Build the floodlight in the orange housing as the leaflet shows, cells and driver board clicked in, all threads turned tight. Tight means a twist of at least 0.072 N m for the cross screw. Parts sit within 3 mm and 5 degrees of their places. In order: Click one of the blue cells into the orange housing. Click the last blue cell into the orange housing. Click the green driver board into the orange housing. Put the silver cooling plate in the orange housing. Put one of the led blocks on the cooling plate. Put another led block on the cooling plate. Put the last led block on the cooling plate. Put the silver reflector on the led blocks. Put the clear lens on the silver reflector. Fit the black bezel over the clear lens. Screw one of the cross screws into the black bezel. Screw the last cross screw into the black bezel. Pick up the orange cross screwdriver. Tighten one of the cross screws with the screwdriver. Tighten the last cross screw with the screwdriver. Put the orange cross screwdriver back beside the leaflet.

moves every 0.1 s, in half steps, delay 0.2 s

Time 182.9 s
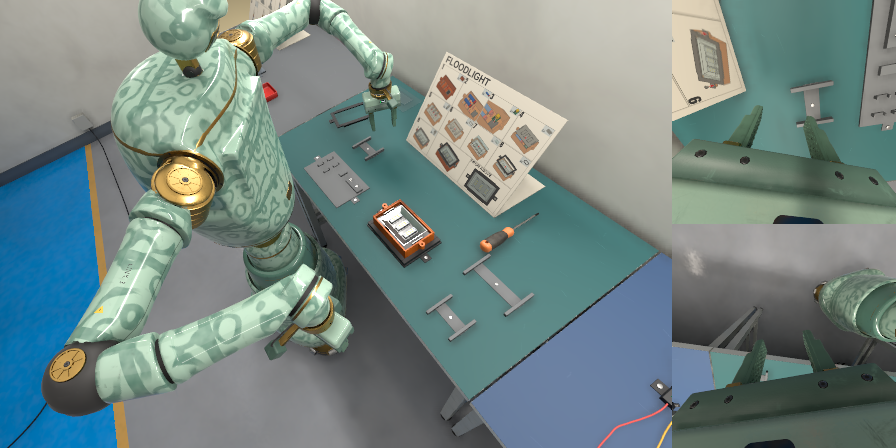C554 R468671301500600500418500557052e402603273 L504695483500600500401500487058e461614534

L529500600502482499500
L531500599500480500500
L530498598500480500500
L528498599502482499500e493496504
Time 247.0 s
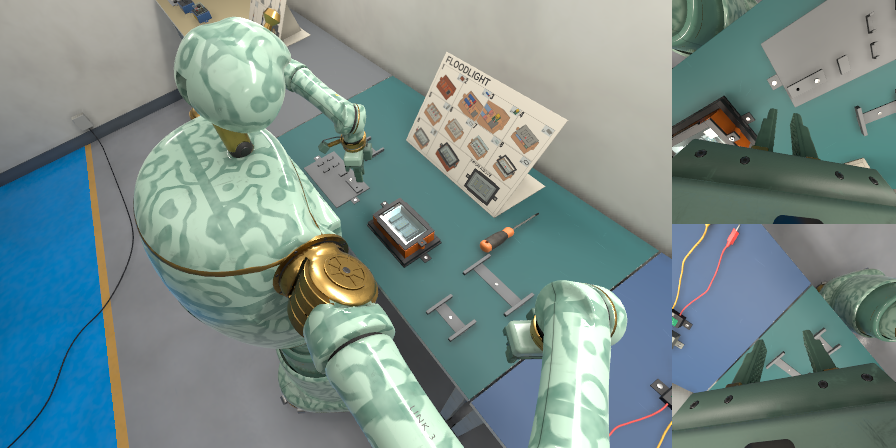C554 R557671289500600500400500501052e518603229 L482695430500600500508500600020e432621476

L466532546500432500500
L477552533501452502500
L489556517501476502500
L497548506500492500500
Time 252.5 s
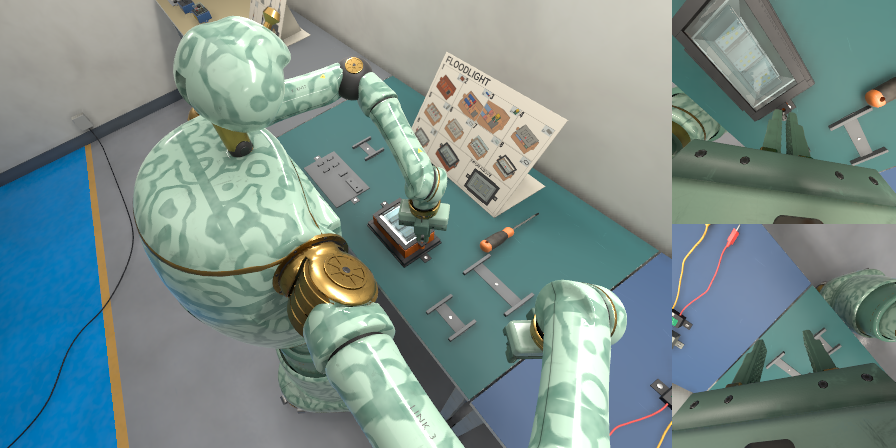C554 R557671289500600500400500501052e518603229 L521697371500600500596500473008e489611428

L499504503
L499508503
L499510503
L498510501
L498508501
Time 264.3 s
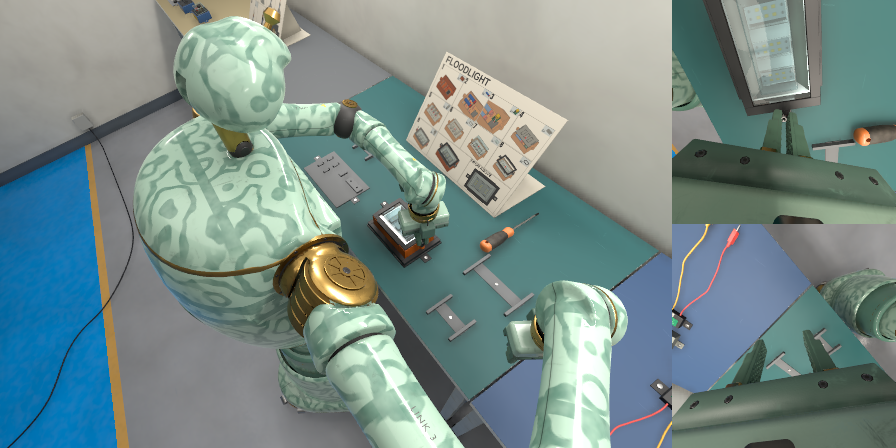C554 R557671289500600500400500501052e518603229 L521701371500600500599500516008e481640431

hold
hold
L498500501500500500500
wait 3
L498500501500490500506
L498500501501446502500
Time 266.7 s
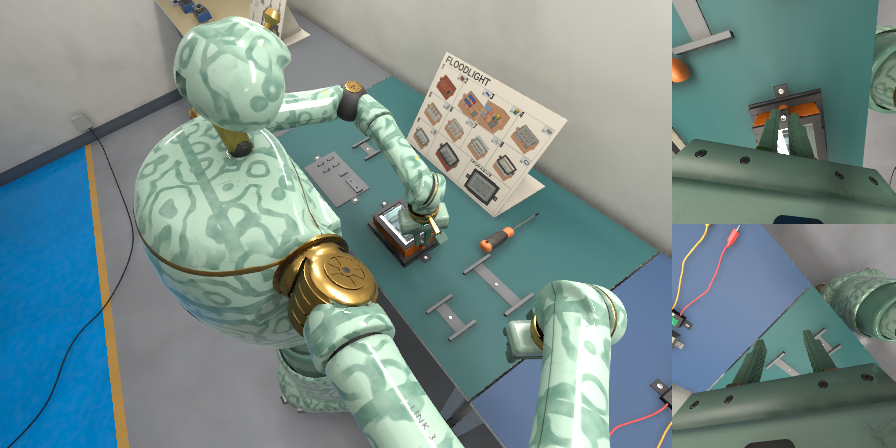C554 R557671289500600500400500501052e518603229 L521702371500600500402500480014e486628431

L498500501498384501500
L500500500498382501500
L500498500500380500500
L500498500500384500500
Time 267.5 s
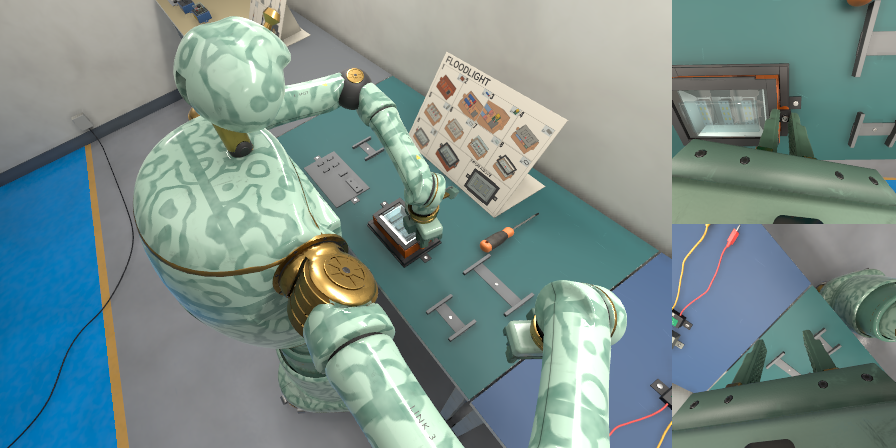C554 R557671289500600500400500501052e518603229 L521702371500600500531500405014e488619429

L500498500498390501500
L498500501500432500500
hold
hold
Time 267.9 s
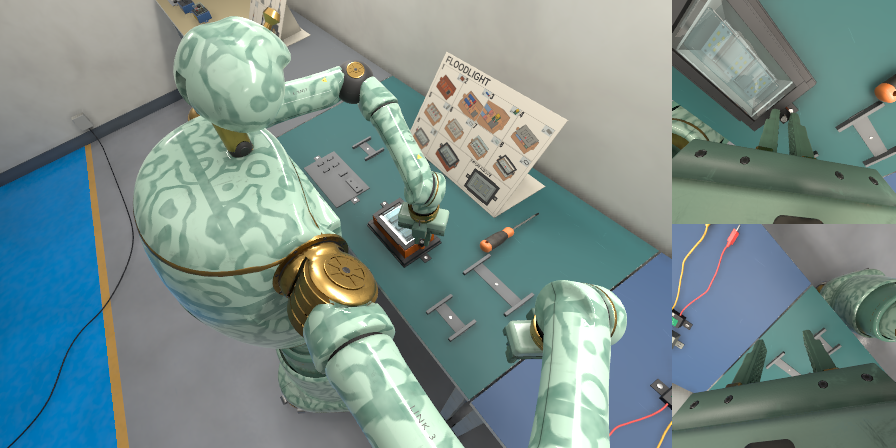C554 R557671289500600500400500501052e518603229 L521702371500600500593500463014e490613427

hold
L500498500500550500493
L500498500500600500500
L498500501501616502500
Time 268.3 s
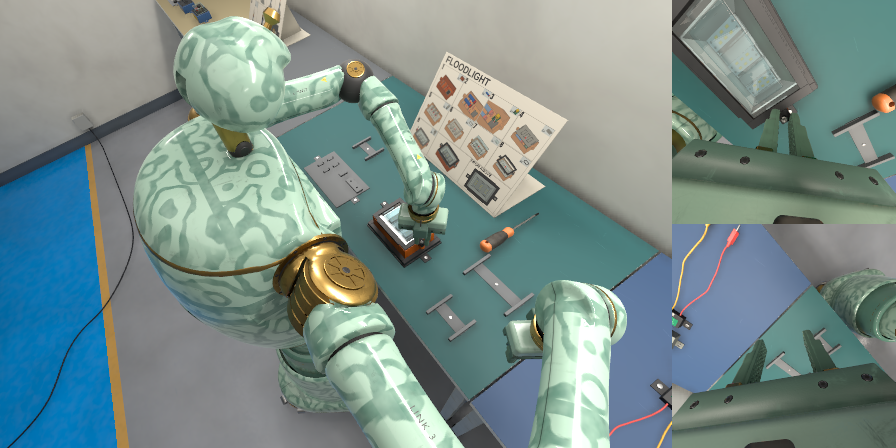C554 R557671289500600500400500501052e518603229 L521702371500600500595500468013e490613427

L498500501501618502500
L496500502501618502497
L496500502502620499500
L496500502502618499500
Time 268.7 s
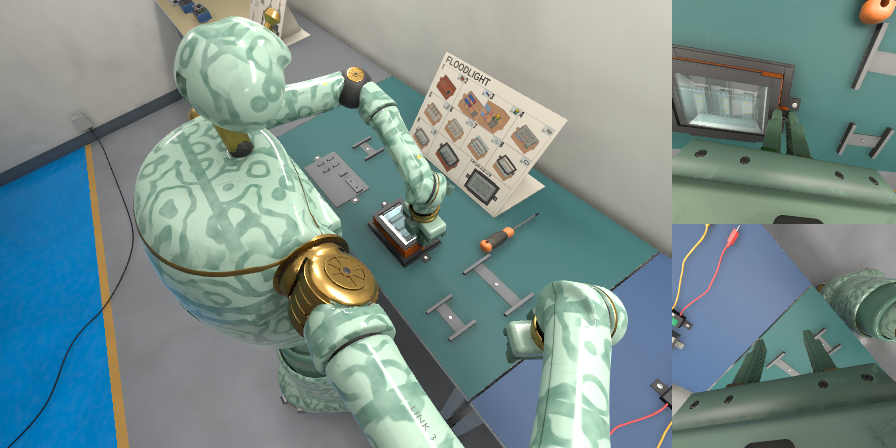C554 R557671289500600500400500501052e518603229 L521702371500600500536500407008e489618429

L495500503501618502500
L496500505503618501500
L496500505503620501500
L496500505503616501500
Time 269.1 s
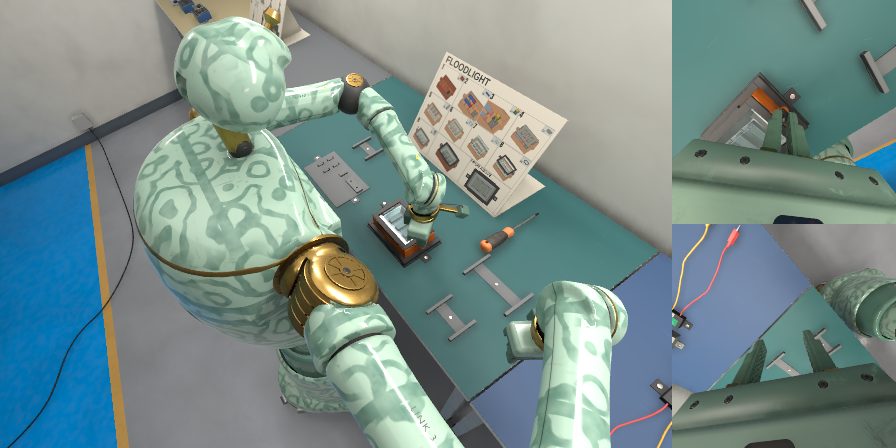C554 R557671289500600500400500501052e518603229 L522702370500600499460499409008e487623430

L496502505503618501500
L497502506503618501500
L497500506503618501500
L498500505503618501500
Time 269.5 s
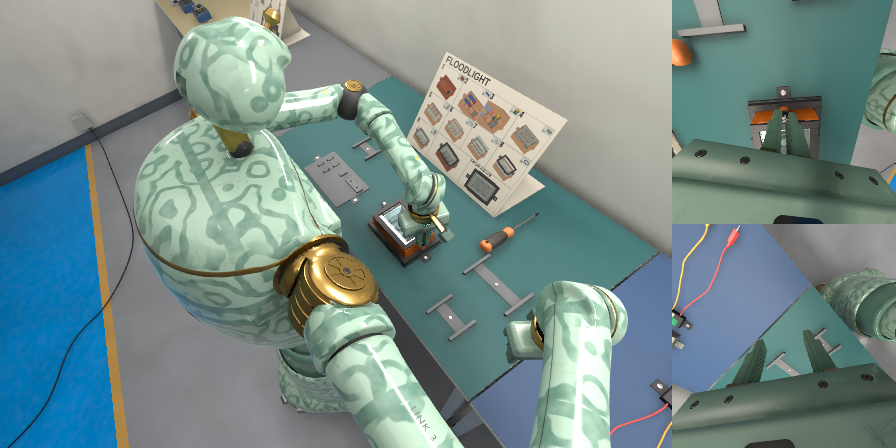C554 R557671289500600500400500501052e518603229 L521702370500600499401500487008e486627431

L498500505503618501500
L498500505503616501500
L498502505502618499500
L498500505502618499500
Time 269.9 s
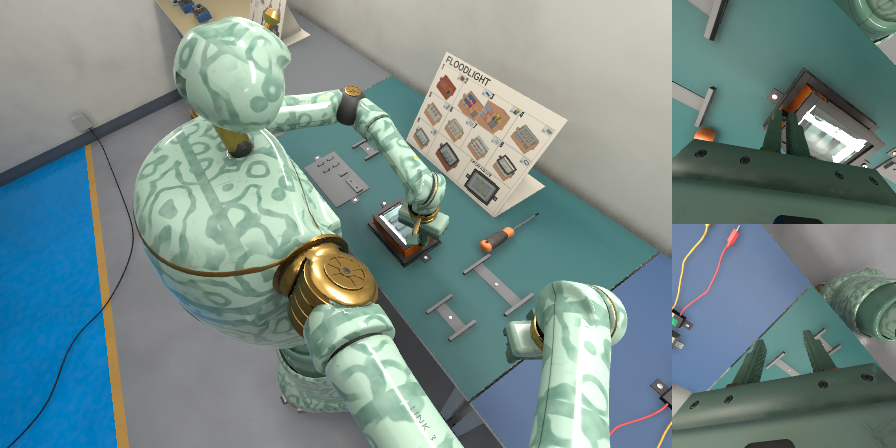C554 R557671289500600500400500501052e518603229 L521702370500600500428500569008e485631431

L498500505503618501500
L499502503503616501500
L499502503500616500500
L499502503500618500500
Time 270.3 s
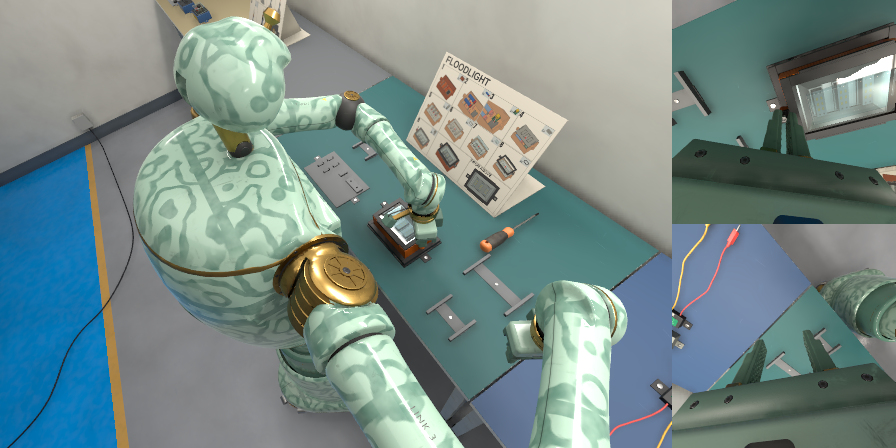C554 R557671289500600500400500501052e518603229 L521702371500600500509500600008e483635431

L499502503502620499500
L499502503502618499500
L498502501501608502500
L496502502501568502500
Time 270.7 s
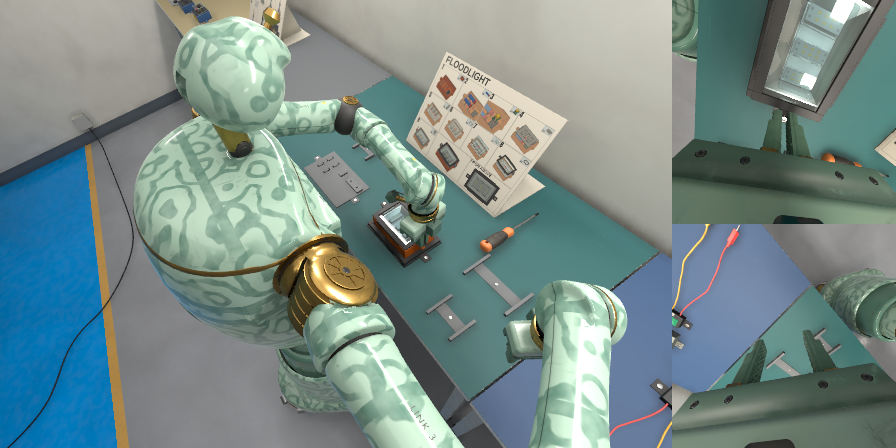C554 R557671289500600500400500501052e518603229 L521702371500600500577500564008e482638431

L496502502500524500500
hold
hold
L498500501500500500500
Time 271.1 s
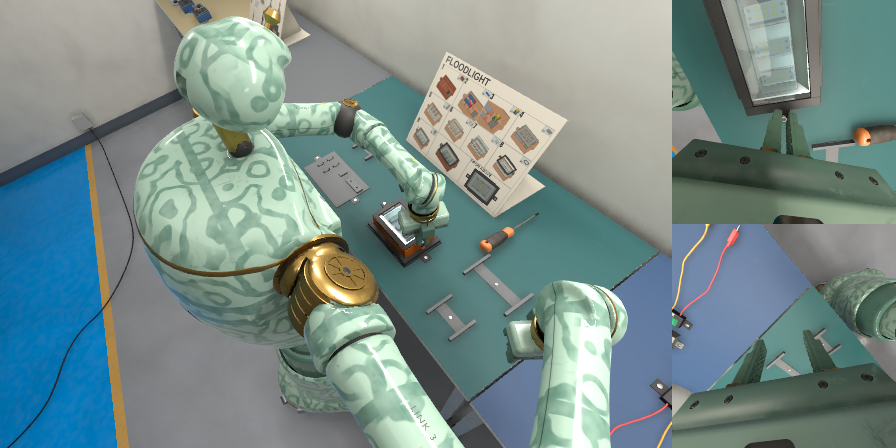C554 R557671289500600500400500501052e518603229 L521702371500600500599500516008e481640431

hold
hold
hold
L500500500500500500500
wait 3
L498500501500490500506
L498500501501448502500
L498500501501404502500
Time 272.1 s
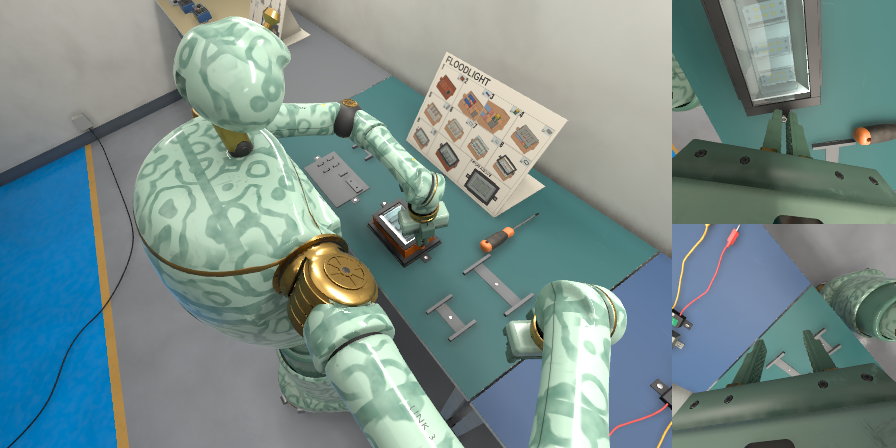C554 R557671289500600500400500501052e518603229 L521702371501600499599499516008e481640431

L498500501500386500500
L497498499499382498500
L498498501500380500500
L500500500500380500500
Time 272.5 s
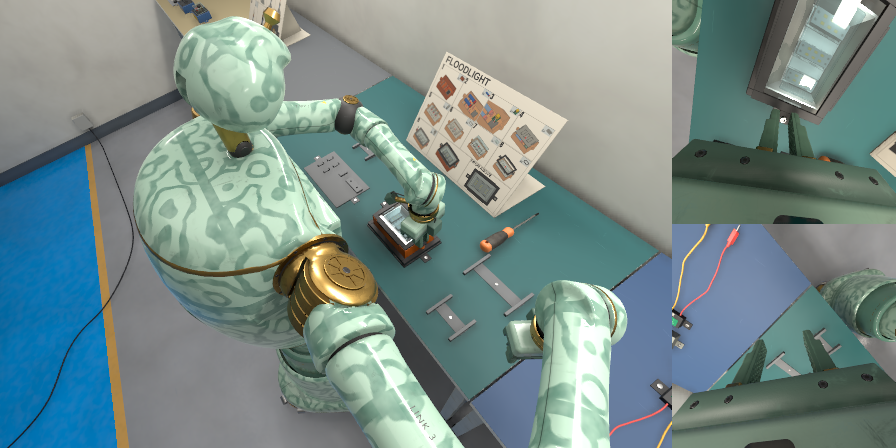C554 R557671289500600500400500501052e518603229 L521702371500600500565500576014e482638431

L500500500500382500500
L500498500500384500500
L500498500499382498500
L499498498499384498500
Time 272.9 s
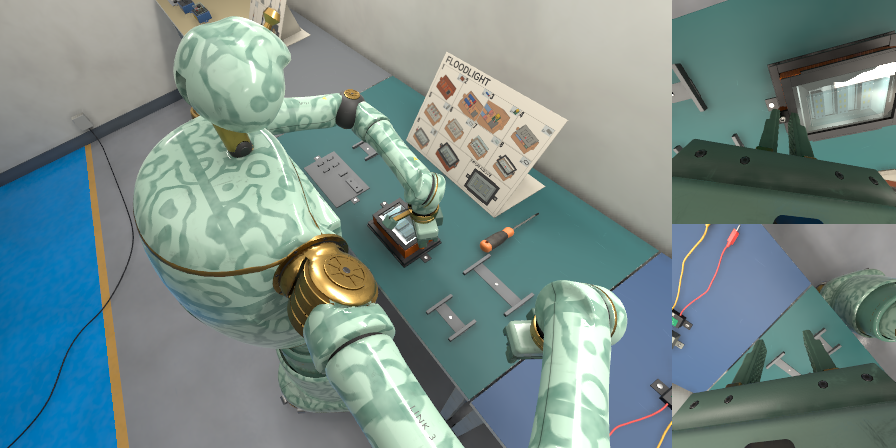C554 R557671289500600500400500501052e518603229 L521702371500600500479500598014e484634431

L500498500500382500500
L500498500498382501500
L498500501498382501500
L498500501500384500500e505488497
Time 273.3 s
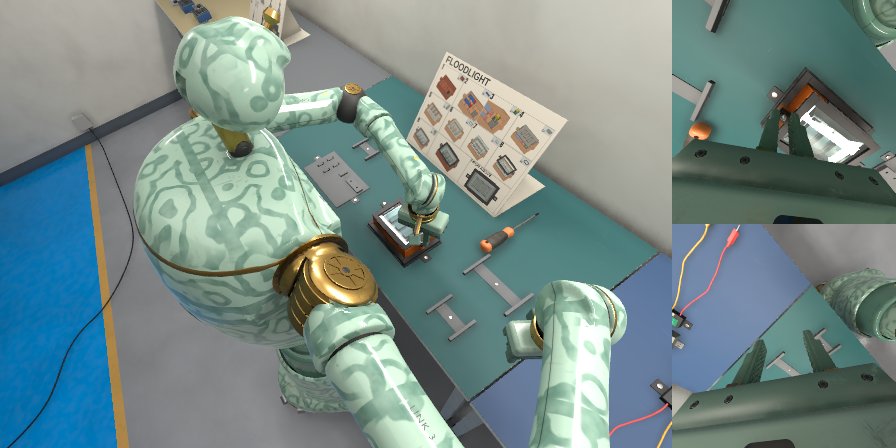C554 R557671289500600500400500501052e518603229 L521702371500600500411500545014e485630431

L499498498500382500500
L500498500500382500500
L500498500500382500500
L500500500500382500500
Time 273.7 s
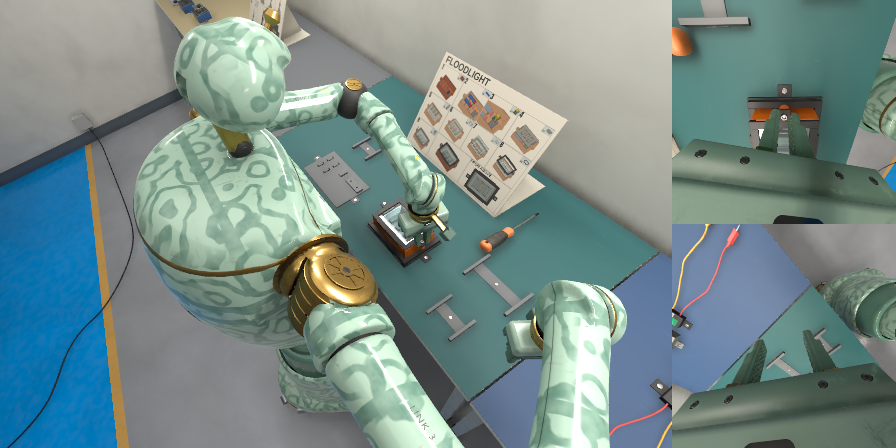C554 R557671289500600500400500501052e518603229 L521702371500600500409500459014e486626431

L499500498497382499500
L500498500497384499500
L498498501500384500500
L500498500500382500500
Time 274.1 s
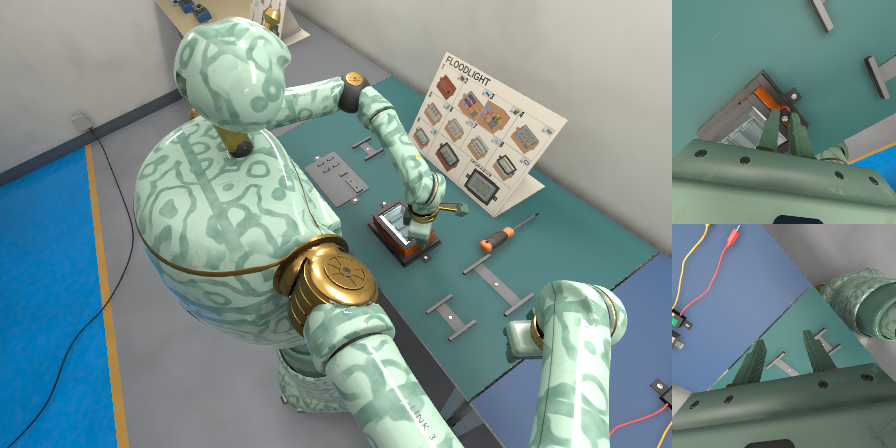C554 R557671289500600500400500501052e518603229 L521702371500600500476500403014e488622430

L499500498498382501500
L499498498497384499500
L498498501499382498500
L498498501500390500500
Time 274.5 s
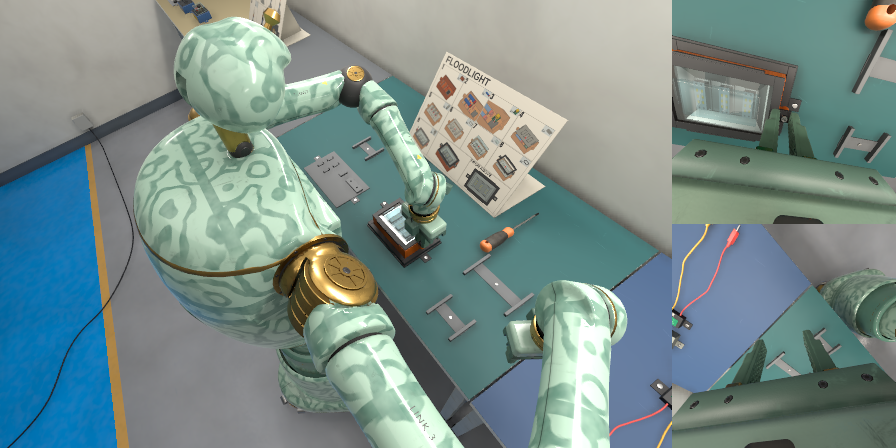C554 R557671289500600500400500501052e518603229 L521702371500600500561500421014e489617428

L500498500500432500500
hold
hold
hold
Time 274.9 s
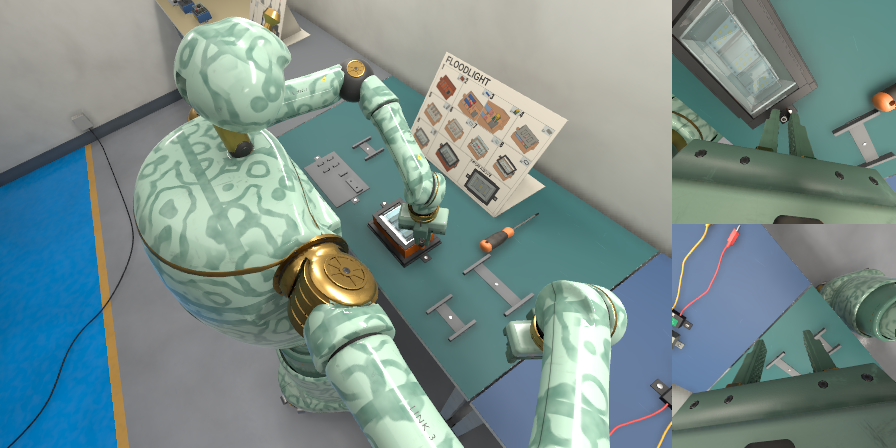C554 R557671289500600500400500501052e518603229 L521702371500600500596500473014e490612426

L500500500500550500493
L500500500500600500500
L498500501500618500500
L498500501501618502500
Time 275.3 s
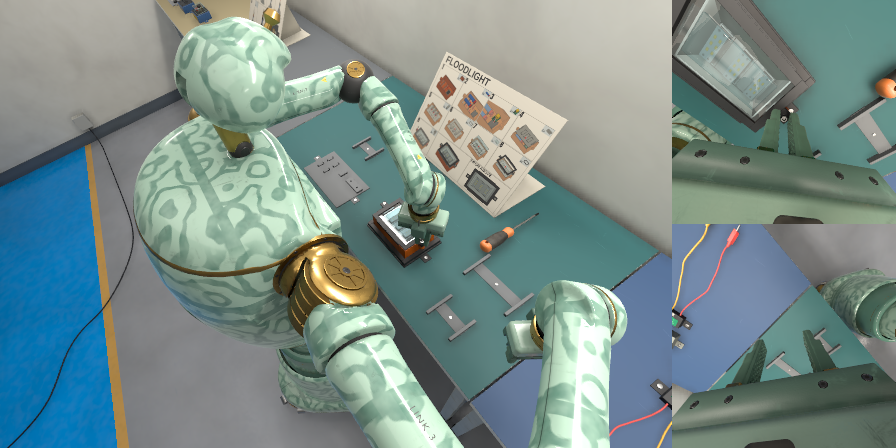C554 R557671289500600500400500501052e518603229 L521702371500600500586500449008e490613427

L498500501503618501500
L496500502502618499497
L496500502500618500504
L496500502501618502500
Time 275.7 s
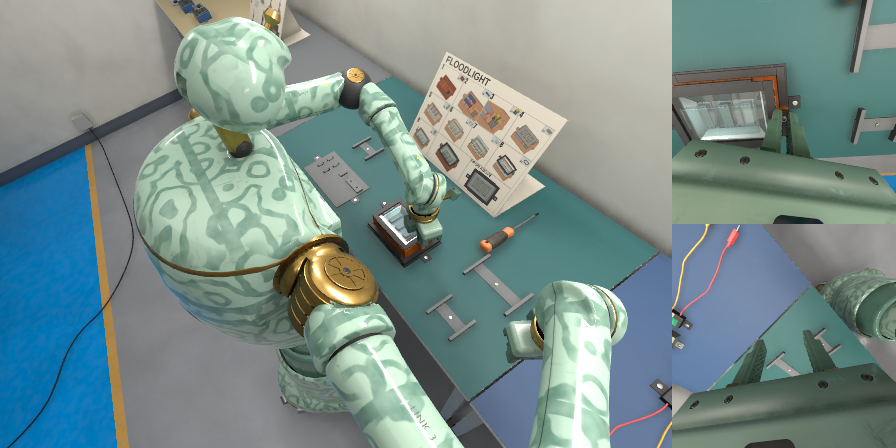C554 R557671289500600500400500501052e518603229 L521702371500600500514500401008e489618429

L497500504503618501500
L497500504503618501500
L497500504503618501500
L497500504503616501500
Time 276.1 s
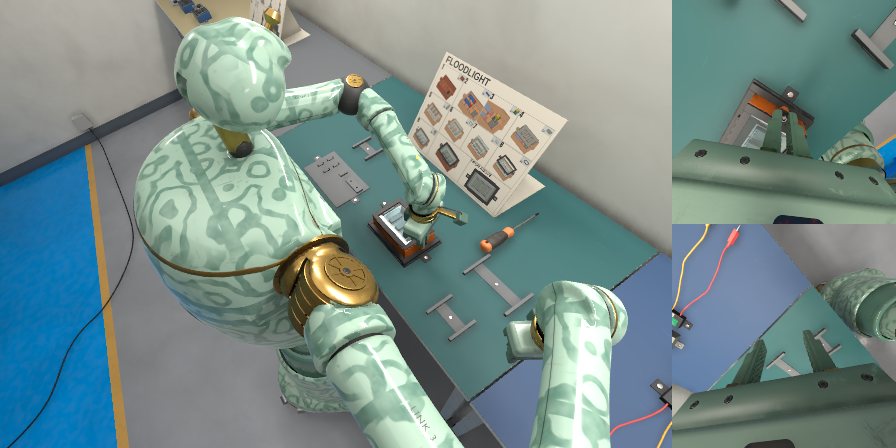C554 R557671289500600500400500501052e518603229 L521702370500600499440500420008e487623430

L497500504503616501500
L497502504502618499500
L498500505500620500500
L498500505501618502500
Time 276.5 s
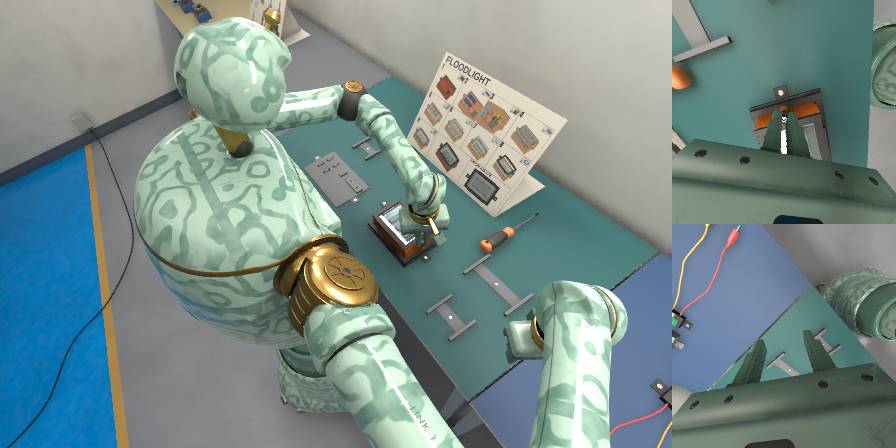C554 R557671289500600500400500501052e518603229 L521702370500600500400500508008e486628431

L498502505503618501500
L498502505502616499500
L497502504502618499500
L497502504502618499500
